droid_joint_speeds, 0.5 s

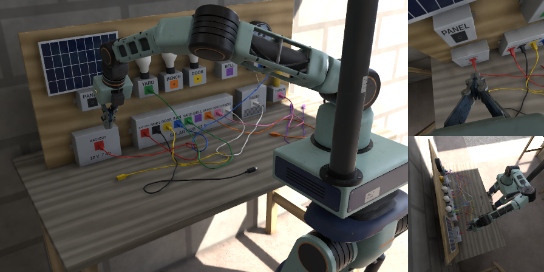R joints -79 63 -65 82 53 43 12, 594 390 177, 49 0 -87, -2 -100 -2, 0. Torso joints 406. Base. Camera -566 803 684, 75 -50 -43, -56 -83 -3

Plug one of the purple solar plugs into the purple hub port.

[-0.19, -0.33, -0.18, 0.63, -0.02, -0.14, -0.23, 1.00, 0.000, 0.000, 0.000, 0.000]
